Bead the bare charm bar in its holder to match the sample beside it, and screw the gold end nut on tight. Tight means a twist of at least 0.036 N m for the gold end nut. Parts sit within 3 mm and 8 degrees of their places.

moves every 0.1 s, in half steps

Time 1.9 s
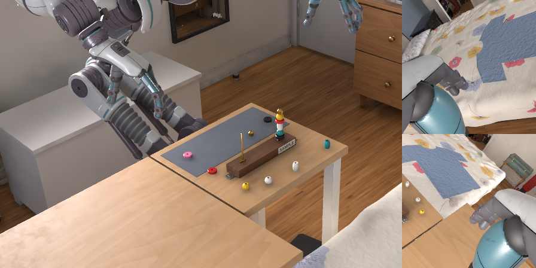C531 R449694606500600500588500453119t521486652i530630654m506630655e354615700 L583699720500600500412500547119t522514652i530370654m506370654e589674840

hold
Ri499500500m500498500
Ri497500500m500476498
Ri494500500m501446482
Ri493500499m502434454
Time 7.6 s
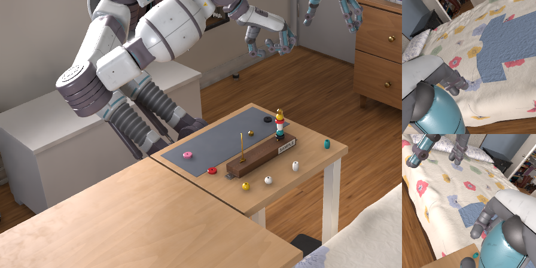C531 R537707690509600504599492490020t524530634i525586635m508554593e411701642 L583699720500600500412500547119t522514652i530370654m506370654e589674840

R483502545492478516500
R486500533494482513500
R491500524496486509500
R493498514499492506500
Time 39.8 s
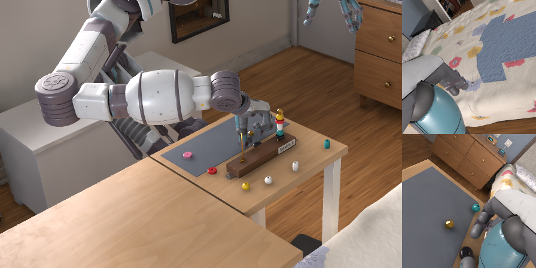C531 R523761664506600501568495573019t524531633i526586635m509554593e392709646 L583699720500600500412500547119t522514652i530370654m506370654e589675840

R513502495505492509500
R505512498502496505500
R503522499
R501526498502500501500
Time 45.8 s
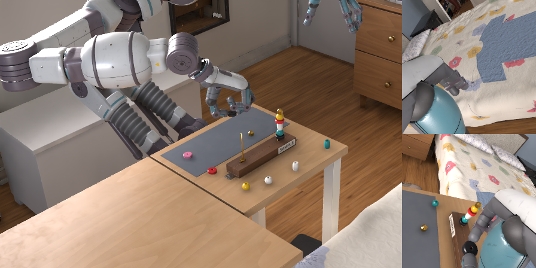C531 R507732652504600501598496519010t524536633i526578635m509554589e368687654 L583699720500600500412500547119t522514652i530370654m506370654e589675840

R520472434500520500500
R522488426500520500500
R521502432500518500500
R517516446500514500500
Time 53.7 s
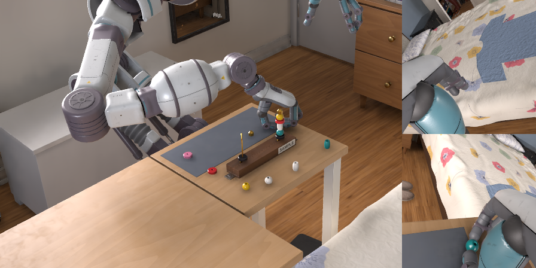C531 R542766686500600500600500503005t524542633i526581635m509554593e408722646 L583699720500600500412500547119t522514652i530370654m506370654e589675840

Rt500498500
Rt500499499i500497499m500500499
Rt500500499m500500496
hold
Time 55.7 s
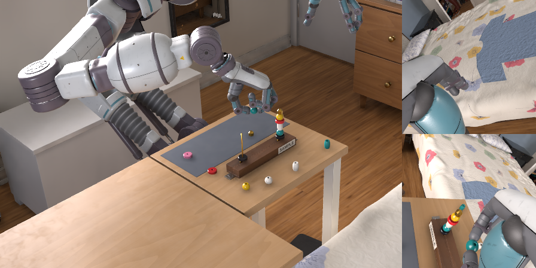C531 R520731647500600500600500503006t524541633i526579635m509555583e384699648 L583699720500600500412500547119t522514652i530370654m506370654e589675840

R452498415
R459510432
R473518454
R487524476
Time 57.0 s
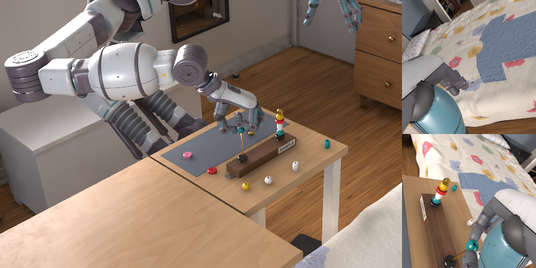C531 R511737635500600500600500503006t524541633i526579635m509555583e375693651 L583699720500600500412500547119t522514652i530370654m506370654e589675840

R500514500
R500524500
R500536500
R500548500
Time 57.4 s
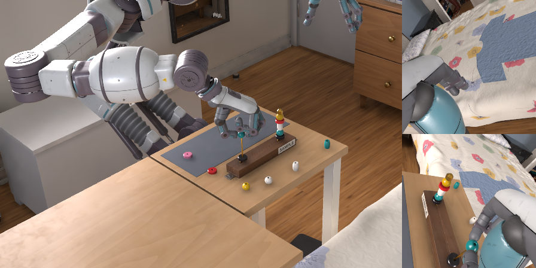C531 R511742635500600500600500503006t524541633i526579635m509555583e374693651 L583699720500600500412500547119t522514652i530370654m506370654e589675840

R500554500
R500554500
R498548499
R500536500
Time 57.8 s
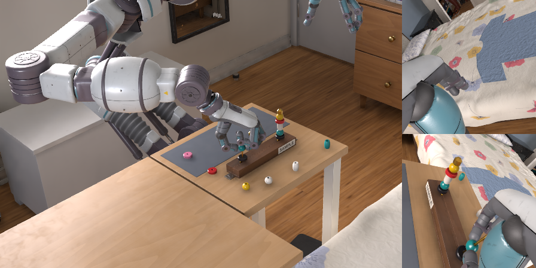C531 R511752635500600500600500503006t524541633i526579635m509555583e374694651 L583699720500600500412500547119t522514652i530370654m506370654e589675840

R500526500
R500514500
Rt500499500i500501500
hold
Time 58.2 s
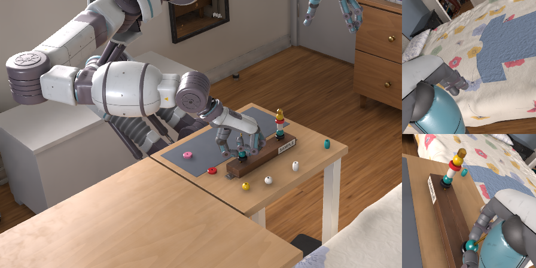C531 R511756635500600500600500503006t524541633i526579635m509555583e374694651 L583699720500600500412500547119t522514652i530370654m506370654e589675840

R500500500t500499500i500501500
Rt500498500i500502500
hold
Rt500496500m500500503
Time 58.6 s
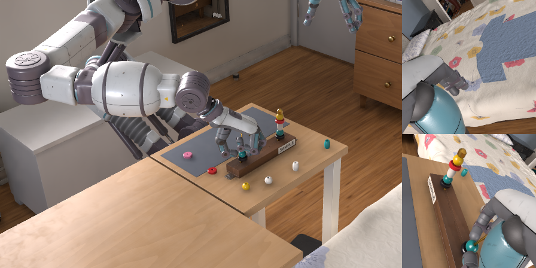C531 R511756635500600500600500503009t524539633i526582635m509555583e374694651 L583699720500600500412500547119t522514652i530370654m506370654e589675840

Rm500499506
Rm500500507
Rm500500506
Rt500499501m500500504
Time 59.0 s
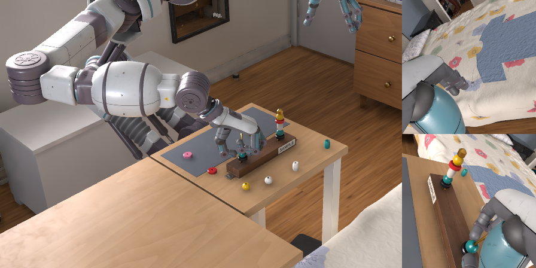C531 R511756635500600500600500503012t524536633i526582635m509554590e374694651 L583699720500600500412500547119t522514652i530370654m506370654e589675840

hold
hold
R500482500m500500501
R500462500
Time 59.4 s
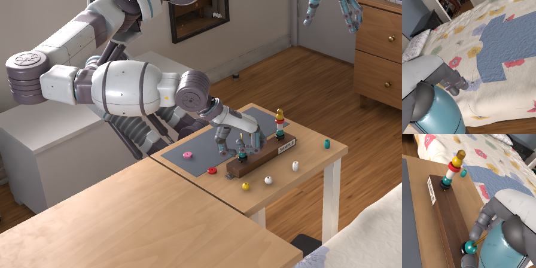C531 R511754635500600500600500503013t524535634i526582635m509554593e374694651 L583699720500600500412500547119t522514652i530370654m506370654e589675840

R500436500
R500420500
R500410500
R502414501
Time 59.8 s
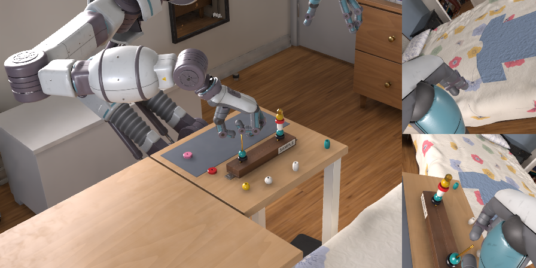C531 R511738635500600500600500503013t524535634i526582635m509554593e374693651 L583699720500600500412500547119t522514652i530370654m506370654e589675840

R507434499
R516456499
R530484497
R545508495
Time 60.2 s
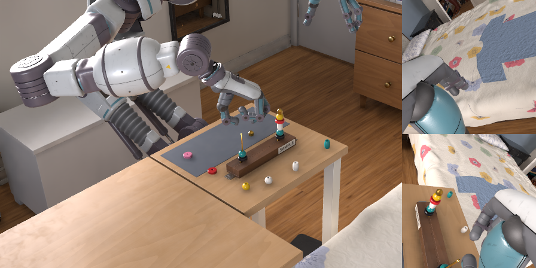C531 R515730634500600500600500503013t524535634i526582635m509554593e379696649 L583699720500600500412500547119t522514652i530370654m506370654e589675840

R563532492e562542481
R578546490e571544481
R587554488
R592558488
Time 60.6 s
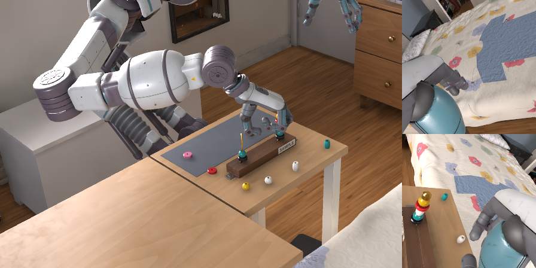C531 R531739632500600500600500503013t524535634i526582635m509554593e393705645 L583699720500600500412500547119t522514652i530370654m506370654e589675840

R589560489
R582562490
R563562492
R542564496
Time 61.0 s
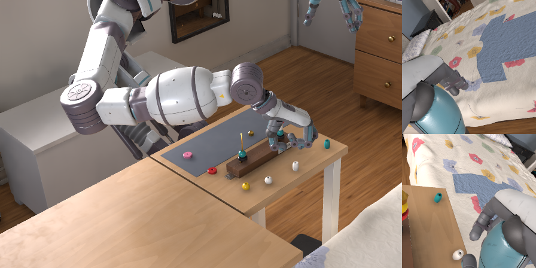C531 R546751631499600501600501503013t524535634i526582635m509554593e410715644 L583699720500600500412500547119t522514652i530370654m506370654e589675840

R519564498
R505564498
R499552497e492508503
R500538500
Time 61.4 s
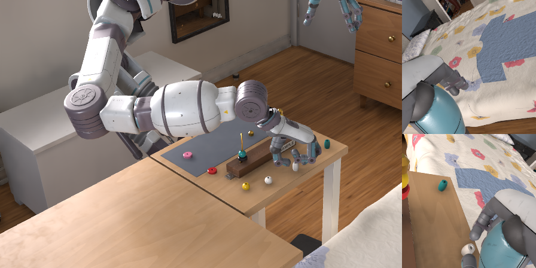C531 R548763630500600500600500503013t524535634i526582635m509554593e411719645 L583699720500600500412500547119t522514652i530370654m506370654e589675840

R500524500
R499520502
hold
hold
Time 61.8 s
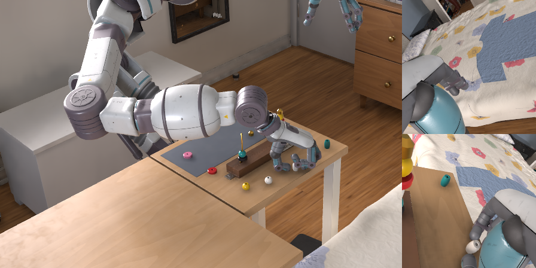C531 R548766631500600500600500503013t524535634i526582635m509554593e410720645 L583699720500600500412500547119t522514652i530370654m506370654e589675840

hold
Rt500501500i500499501
Rt500505500i500496501
Ri500495500
Ri500495500
Ri501495500
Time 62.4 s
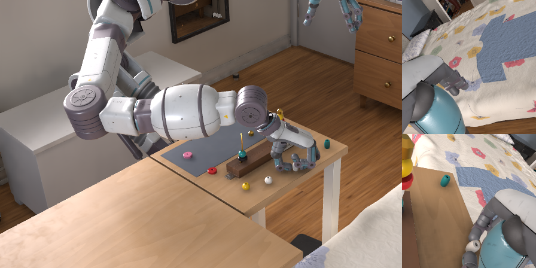C531 R548766631500600500600500503006t524539634i526577635m509554593e410720645 L583699720500600500412500547119t522514652i530370654m506370654e589675840

Ri501495500
Rt500502500i501495500
Rt500500499i500499499
R500498500t500501498i500499498m500500497
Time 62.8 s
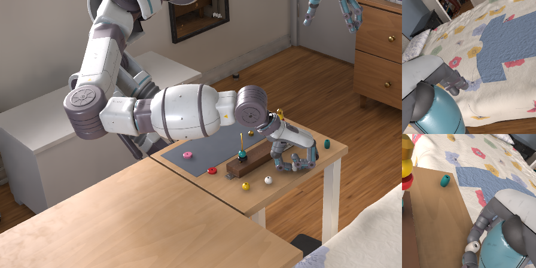C531 R548766631500600500600500503004t524540634i527573636m509554593e410720645 L583699720500600500412500547119t522514652i530370654m506370654e589675840

R500484500m500499496
R500466500t500504499i500497499
R500440500m500500496
R496424500m500500496
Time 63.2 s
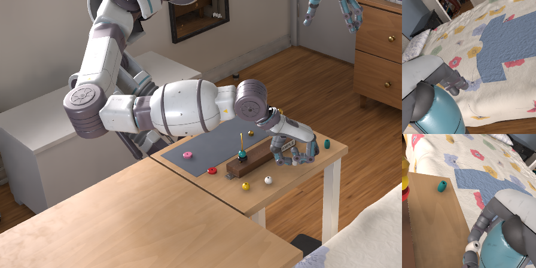C531 R548760630500600500600500503003t524540633i527573635m509553589e411718645 L583699720500600500412500547119t522514652i530370654m506370654e589675840

R484416501m500500496
R467424504t501502499m500500497
R444434506m500501498e450460498
R425444509e430452502
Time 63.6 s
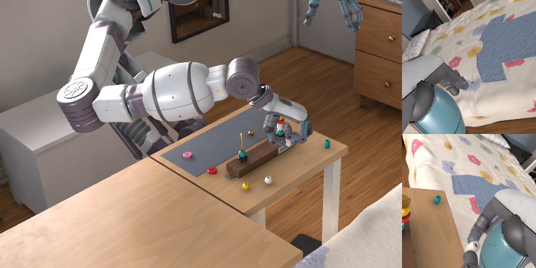C531 R542745631500600499600500503003t524540633i527573635m509554584e406712644 L583699720500600500412500547119t522514652i530370654m506370654e589675840

R409452510
R405454513
R406460511
R415466511
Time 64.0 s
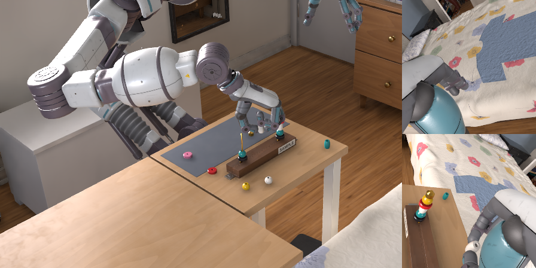C531 R523735633500600499600500502003t524540633i527573635m509554584e387702647 L583699720500600500412500547119t522514652i530370654m506370654e589675840

R432482508
R451498505
R472512502
R488518501
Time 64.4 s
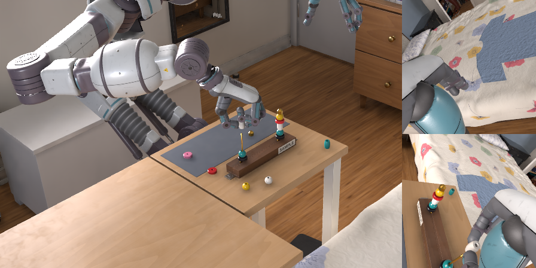C531 R512733635500600499600500503003t524540633i527573635m509554584e376694650 L583699720500600500412500547119t522514652i530370654m506370654e589675840

R497514501
hold
R500500500
hold
hold
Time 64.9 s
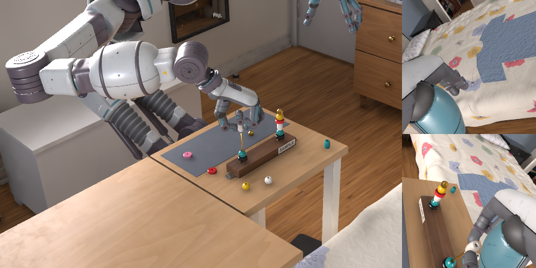C531 R512735635500600500600500503003t524540633i527573635m509554584e375694651 L583699720500600500412500547119t522514652i530370654m506370654e589675840

R500504500
R502508501
R502512501
R502512501
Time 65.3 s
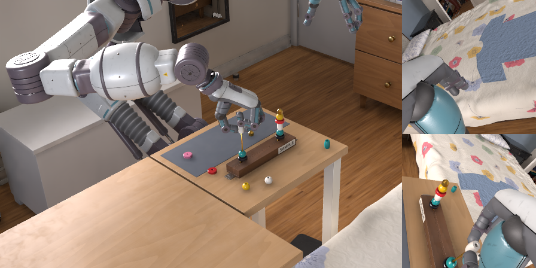C531 R512737635500600500600500503003t524540633i527573635m509554584e376694651 L583699720500600500412500547119t522514652i530370654m506370654e589675840

R500514500
R500518500
R500530500
R500542500
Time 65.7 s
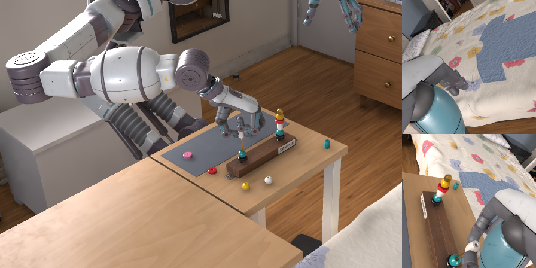C531 R512741635500600500600500503003t524540633i527573635m509554584e375694651 L583699720500600500412500547119t522514652i530370654m506370654e589675840

R500548500
R500548500
R500536500
R498524499
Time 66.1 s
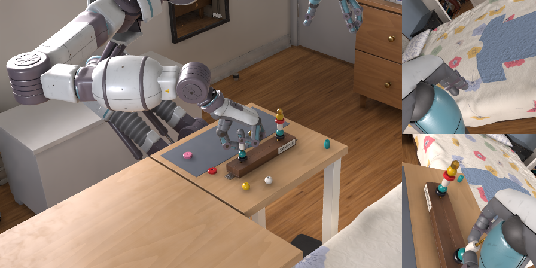C531 R512750635500600500600500503003t524540633i527573635m509555584e375695651 L583699720500600500412500547119t522514652i530370654m506370654e589675840

R500512500t500501500i500499500
Rt500499500i500501500
hold
Rt500499500i500501500
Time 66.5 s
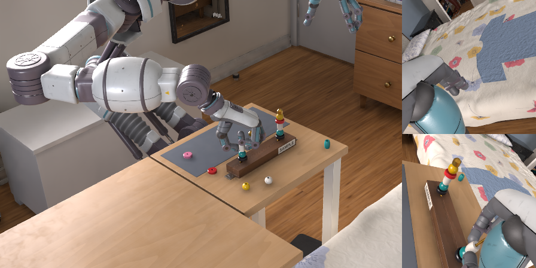C531 R512751635500600500600500503005t524539633i527575635m509555584e375695651 L583699720500600500412500547119t522514652i530370654m506370654e589675840

Rt500499500i500501500
Rt500496500i499503500
Ri499503500
Rt500498500i499504500m500500503
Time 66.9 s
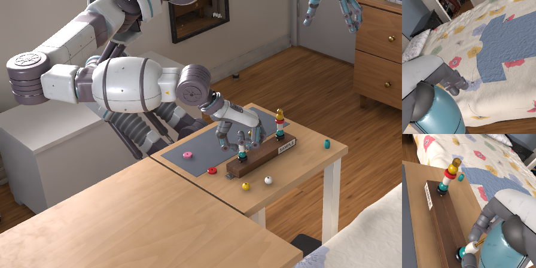C531 R512751635500600500600500503010t524536633i526578636m509555584e375695651 L583699720500600500412500547119t522514652i530370654m506370654e589675840

Rt500501500m500500506
Rt500501500m500500507
Rm500500505
Rm500500503
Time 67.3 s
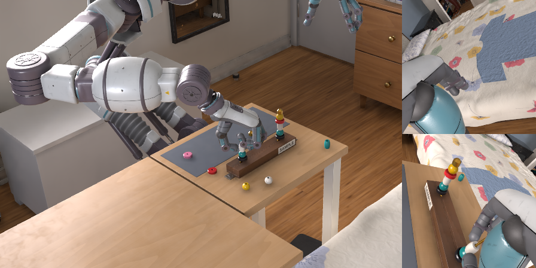C531 R512751635500600500600500503010t524536633i526580636m509554591e375695651 L583699720500600500412500547119t522514652i530370654m506370654e589675840

hold
Rm500500501
hold
R500490500t500497500i499503500
R500474500t500494501i499506500
R500448500t500494500
